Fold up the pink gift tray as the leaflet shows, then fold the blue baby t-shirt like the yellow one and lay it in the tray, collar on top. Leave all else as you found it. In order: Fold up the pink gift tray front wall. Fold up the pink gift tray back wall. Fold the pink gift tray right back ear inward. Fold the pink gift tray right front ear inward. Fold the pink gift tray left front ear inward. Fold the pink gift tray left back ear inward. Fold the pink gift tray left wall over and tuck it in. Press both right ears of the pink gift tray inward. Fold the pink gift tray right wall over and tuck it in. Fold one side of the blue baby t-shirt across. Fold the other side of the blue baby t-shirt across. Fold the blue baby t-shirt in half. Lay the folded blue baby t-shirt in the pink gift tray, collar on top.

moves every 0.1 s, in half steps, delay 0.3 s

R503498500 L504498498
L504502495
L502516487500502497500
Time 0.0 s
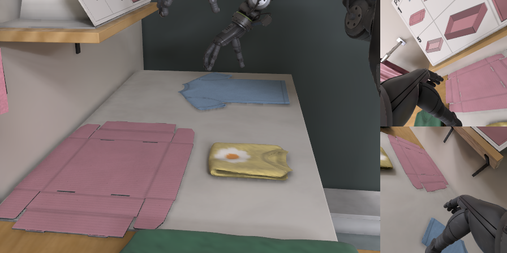C522 R521577553500600500404500472081t513490603i518589604m503590605r489590602l476588586e599485568 L495527453500600500596500527080t513510603i518411604m503410605r489410602l476412586e580487414

L501542468500504493500e483520459
L503574447504508488500e471538425
L507604428505512484500e466560393
L517630412508518483500e466584366
R502498497 L528646401510520487500e475608345
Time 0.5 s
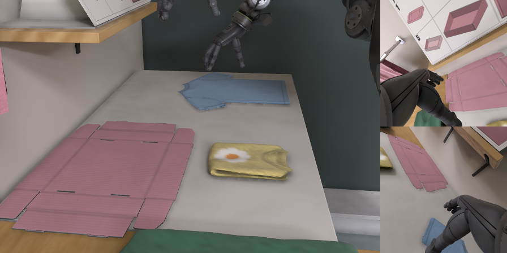C522 R521577554500600500404500472081t513490603i518589604m503590605r489590602l476588586e599485568 L495532449503600500597497525080t513510603i518411604m503410605r489410602l476412586e578489409

L543654394512522491500e492634328
L556654390513522500500e516658324
L567644385513518510500e548668328
L580628382511512518500e580668342
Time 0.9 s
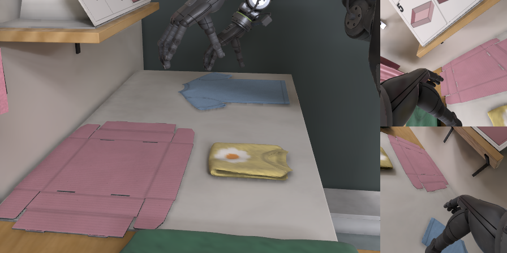C522 R521577553500600500404500472081t513490603i518589604m503590605r489590602l476588586e599485568 L499556434512599504598488514080t513510603i518411604m503410605r489410602l476412586e574505384

L591608381506506525500e613656358
Re497502500 L598586381500502530500e632638382
L600562388494498531500e643614408
L596542400488496529500e642582429
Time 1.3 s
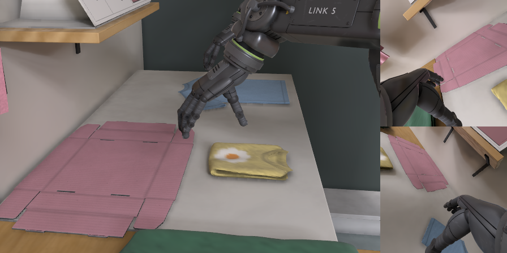C522 R521577553500600500404500472081t513490603i518589604m503590605r489590602l476588586e599485568 L511578415504599510600496505080t513510603i518411604m503410605r489410602l476412586e585532356

L589526417485496526500e626554453
L574514436484496521500e604534469
L556506457486496515500e576518480
L534502475491498508500e547510488
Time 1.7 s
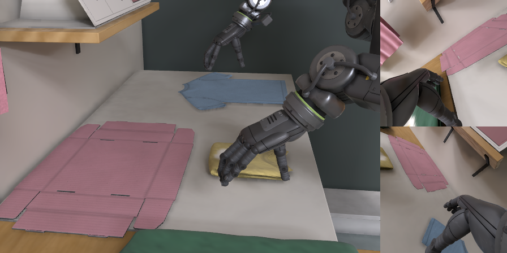C522 R521577553500600500404500472081t513490603i518589604m503590605r489590602l476588586e599485568 L526587397486599505599514506080t513510603i518411604m503410605r489410602l476412586e609548343

L517500488
hold
hold
hold
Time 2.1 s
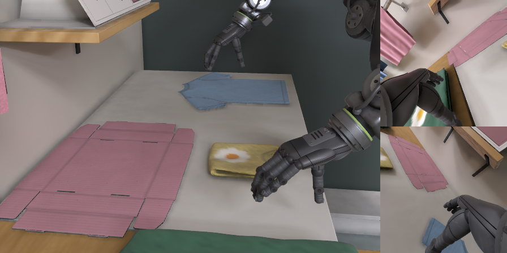C522 R521577553500600500404500472081t513490603i518589604m503590605r489590602l476588586e599485568 L533587392479598499598521507080t513510603i518411604m503410605r489410602l476412586e619550340

hold
hold
L502498501
hold
L503498500
L503498500
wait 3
R497498498498500503500
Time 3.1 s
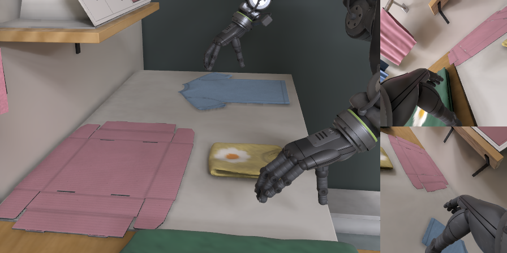C522 R521577553500600500404500472081t513490603i518589604m503590605r489590602l476588586e599485568 L533587391479598498598521507080t513510603i518411604m503410605r489410602l476412586e619550340

R489500492494498511500
R475500483487496520500
R464500475481494531500
R450498470480496540500
R438498463478498549500e496590568
R429500458478504551500e489614574
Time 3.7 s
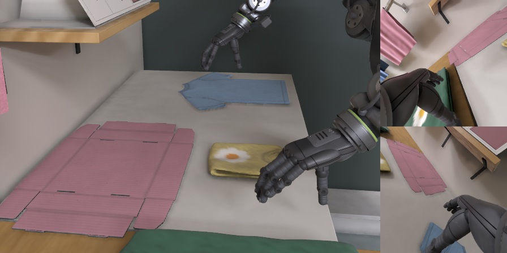C522 R517577551491599494405490471081t513490603i518589604m503590605r489590602l476588586e599490573 L533587391479598499598521507080t513510603i518411604m503410605r489410602l476412586e619550340

R422506453482510549500e477638576
R422514448489514542500e459654564
R424526432497516530500e438666548
R428540413503514515500e415674526
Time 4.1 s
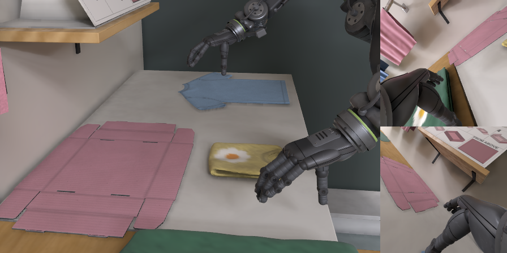C522 R503577543461590482413457476081t513490603i518589604m503590605r489590602l476588586e598506584 L533587391479598499598521507080t513510603i518411604m503410605r489410602l476412586e619550340

R436550389511506498500e389666501
R448556360519494482500e369656471
R460554334525478471500e355636440
R470546311526462462500e345612413
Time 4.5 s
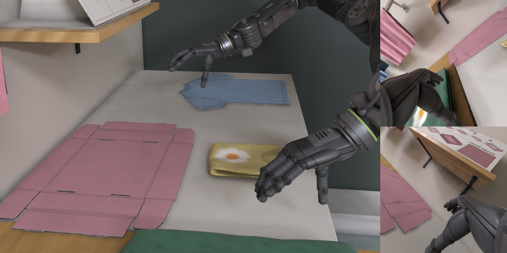C522 R492583531452586485416450482081t513490603i518589604m503590605r489590602l476588586e586534590 L533587392479598498598521507080t513510603i518411604m503410605r489410602l476412586e619551340

R476532301523448460500e345580390
R482514293521438463500e350550371
R496494291517432468500e363522360
R511476294516428472500e379502355
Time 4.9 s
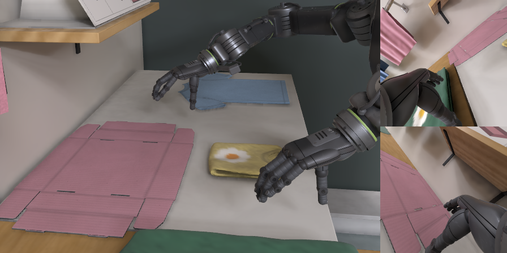C522 R485591503471595491412470462081t513490603i518589604m503590605r489590602l476588586e562554578 L533587391480598498598521507080t513510603i518411604m503410605r489410602l476412586e619550340

R527462307514428478500e399486358
R539454323512430484500e417472361
R546452347511436488500e438466377
R547454372509444492500e454466392
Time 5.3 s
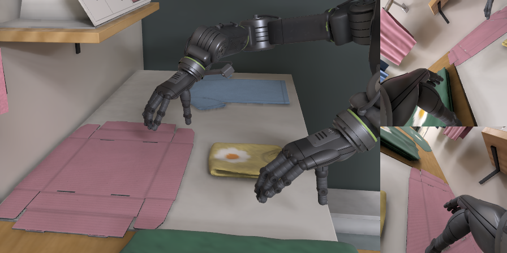C522 R486590470492600494431490429081t513490603i518589604m503590605r489590602l476588586e541556555 L533587391480598498598521507080t513510603i518411604m503410605r489410602l476412586e619550340

R543458400506454495500e468468413
R535468428502466497500e480476437
R526478457501478498500
R514488478
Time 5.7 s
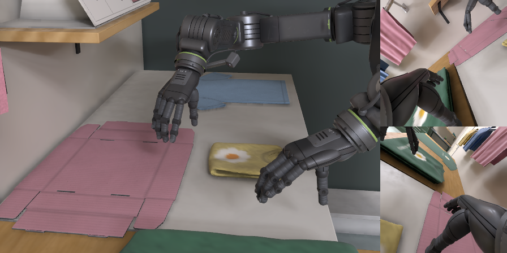C522 R494583447499600499458499409081t513490603i518589604m503590605r489590602l476588586e532550537 L533587391479598498598521507080t513510603i518411604m503410605r489410602l476412586e619550340

hold
hold
hold
R502498501500500500500
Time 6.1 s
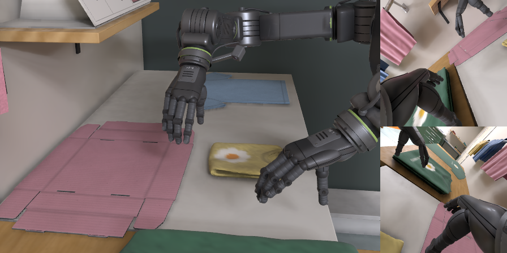C522 R497580441500600500467500406081t513490603i518589604m503590605r489590602l476588586e530548532 L533587391479598499598521507080t513510603i518411604m503410605r489410602l476412586e619550340

hold
B501500496
B505501485
R500500503 B510503469
B515504454
B519505443
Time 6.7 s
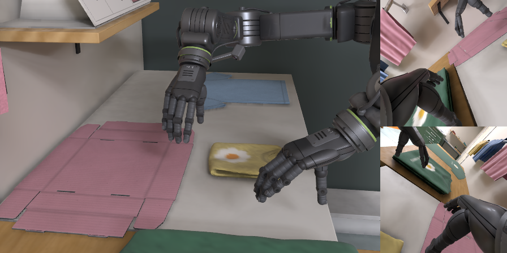C522 R495580444500600500464500407081t513490603i518589604m503590605r489590602l476588586e530548533 L530587394479598499598521504080t513510603i518411604m503410605r489410602l476412586e616550340

B522505435
B523505431
B523505432
B521505437
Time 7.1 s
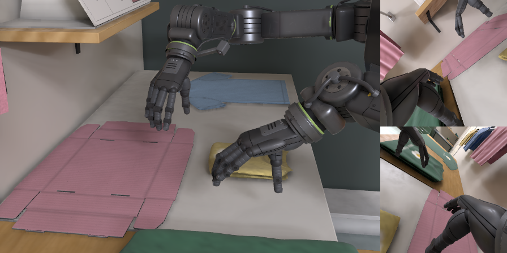C522 R484580466500600500448500415081t513490603i518589604m503590605r489590602l476588586e535548546 L509588410480598503597521486080t513510603i518411604m503410605r489410602l476412586e588550341

B518505445
B514504457
B509502473
B503501489
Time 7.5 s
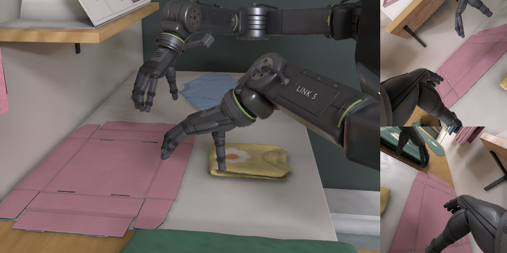C522 R478580490500600500433500425081t513490603i518589604m503590605r489590602l476588586e543548560 L493588430481598506593520469080t513510603i518411604m503410605r489410602l476412586e556550349

hold
hold
hold
hold
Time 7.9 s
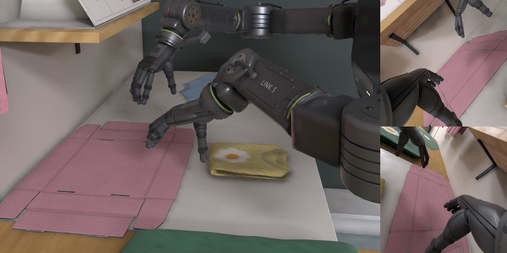C522 R478580494500600500431500428081t513490603i518589604m503590605r489590602l476588586e546548563 L491587434481598507592521466080t513510603i518411604m503410605r489410602l476412586e548550351

hold
hold
hold
Lm500501500
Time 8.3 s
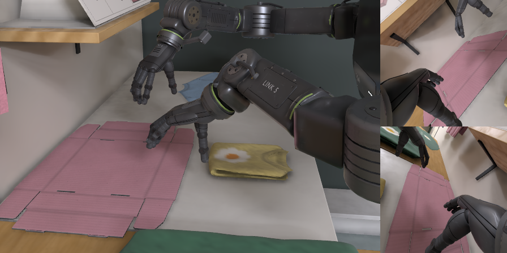C522 R477580494500600500431500428081t513490603i518589604m503590605r489590602l476588586e546548563 L490587434481598507592521466080t513510603i518411604m503410605r489410602l476412586e548550351

Li498500500m500513500r500507501l500501501
Li497500500m500540488r500532497l501517506
Li496500500m501547471r501553476l505544499
Li497500500m502536460r502547460l506553476
Lm502516468r501524458l504536460
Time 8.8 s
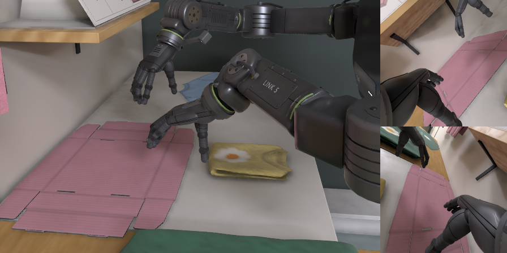C522 R477580494500600500431500428081t513490603i518589604m503590605r489590602l476588586e546548563 L490587434481598507592521466080t513510603i517411604m503418605r489414603l476413586e548550351

Li499500500
Lr500500493l500499485
Lr501500498l500500496
R501508496500498500500 L502500501t500495501i500506501r501500498l501500498
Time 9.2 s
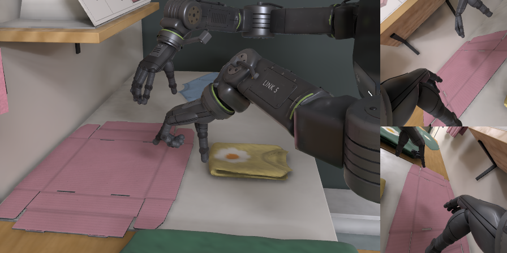C522 R478580494500600500431500428081t513490603i518589604m503590605r489590602l476588586e546548563 L490587434481598507592521466061t513510603i513411604m505463565r491467561l482468560e548550351

R500524487500494500500 L502504501t500491500i500511498
R494540478500490500500 L499510502500500503500t500488495i500511495
R489552472500488500500 L499514502502498504500t500487489i500511488l500500499
R484558468500486500500 L499516502t500488487i500510488
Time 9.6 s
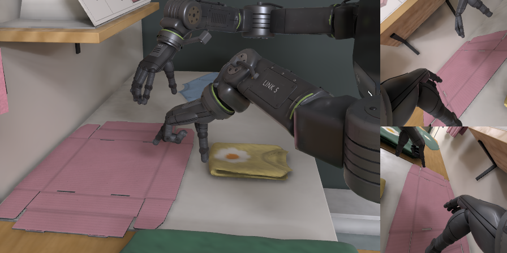C522 R477581493500600500432500427081t513490603i518589604m503590605r489590602l476588586e545549562 L490587434481598507592521466056t513508604i513415605m505463562r492466556l482467551e548550351

R479558464500484500500 L499516502502498504500t500489491i500510492
R475556463499484502500 L498516503t500497499i500502500
R469550464500484503500 L498518503501498506500t500490498i501509497m500500498r500500498l500500498
R457544464499484502500 L496518502t500499499i500503500m499500500r499500500l501500500
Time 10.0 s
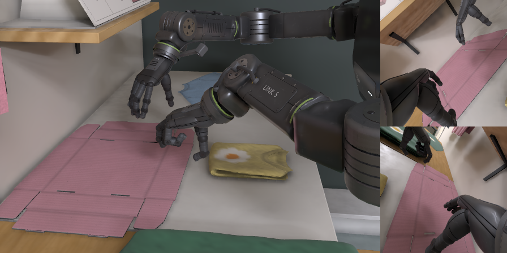C522 R475589489501600500437501422081t513490603i518589604m503590605r489590602l476588586e542554557 L490590434479597508592522467032t513492593i513431593m505463562r492466556l482467550e548552352

R440534467499484502500 L496520502501498506500i500501499m500500501l500500501
R432528471498486503500 L496520502t500500499i500501500m500500501r500500501l500500501
R434528475498488503500 L498520503502498504500t500499500i500499500
R449530484499490504500 L498518503504498505500
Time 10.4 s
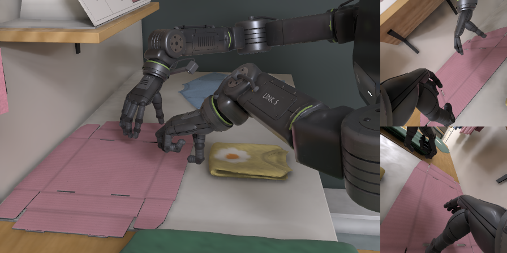C522 R467598482501600500446500416081t513490603i518589604m503590605r489590602l476588586e538558546 L489593434476597508591525468023t513486591i513437591m505463562r491466555l482467550e548553352

R472534491500492503500 L498516503
R488532496 L498516503501500506500
R497524500 L498516503501500506500
R500514503 L499516502
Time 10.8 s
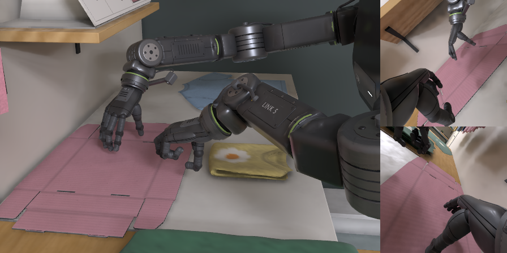C522 R458603478500600499451499413081t513490603i518589604m503590605r489590602l476588586e534559532 L488596434474596509591527469022t513485591i514436591m505463562r492466555l482467550e548555352

R503508502499500502500 L499514502500498503500
R503506502 L499510502500498503500
hold
hold
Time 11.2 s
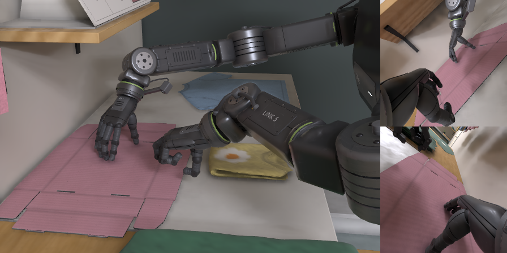C522 R457607478499600499452499412081t513490603i518589604m504590605r489590602l476588586e534560531 L487599435472595510590530469022t513485591i513436591m505463562r492466555l482467550e548557353

hold
hold
hold
hold
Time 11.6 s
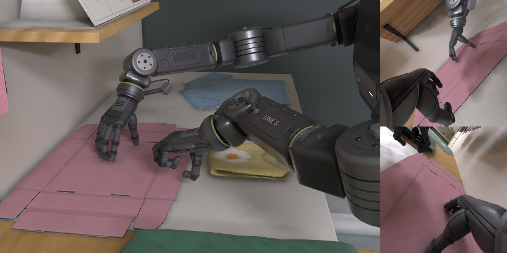C522 R457607478499600498452497412081t513489603i518589604m504590605r489590602l476588586e534561531 L487600435471595510590531470022t513485591i513436591m505463562r492466555l482467550e548558353

hold
L502500504
hold
Rm499500501
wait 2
Li504506503
Li504508502
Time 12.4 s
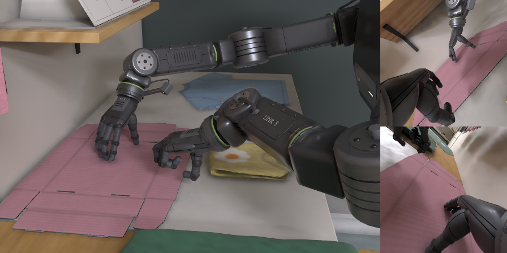C522 R457607478499600498452497412081t513489603i518589604m503590605r489590602l476588586e534561531 L487601435471595510590531470022t513485591i513436591m505463562r492466555l482467550e548558353

Rt500501500 Li504512496
Li502512495
Li501511494
Li500510493
Li499510492
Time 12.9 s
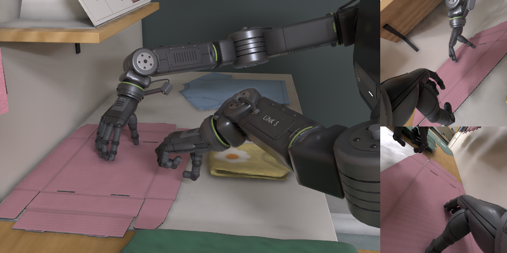C522 R457607478499600498453497412081t513489603i518589604m503590605r489590602l476588586e534561531 L487601435471595510590531470016t513485591i518448590m505463562r492466555l482467550e548558353

Li499509492
Li499508491
Li499507491
Li499506491
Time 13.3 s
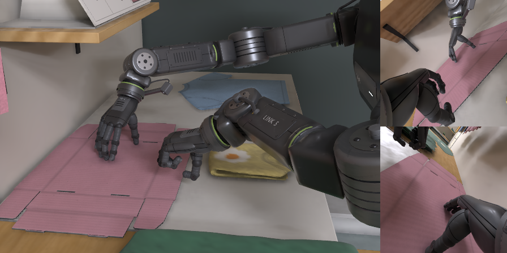C522 R457607478498600498453497412081t513489603i518589604m503590605r489590602l476588586e534561531 L487601435471595510590531470010t513485591i518461581m505463562r492466555l482467550e548558353

Li499505490
Li500504490
Rm499501500 Li500502492
Rt500502500 L501500506500498497500i500501494
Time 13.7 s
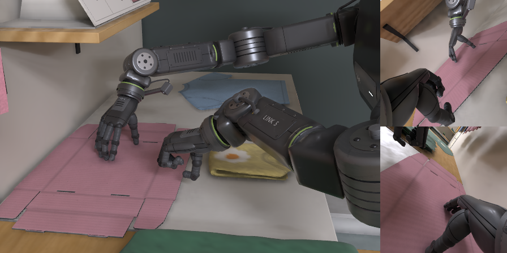C522 R457607478498600498453497412081t513489603i518589604m503590605r489590602l476588586e534561531 L487601435471595510590531470006t513485591i516469568m505463562r492466555l482467550e548558353

L501504516499496492500i500500497
Rt501503500 L502508527497494485500
L503514532495492481500
Rt501503501 L503518532493490477500
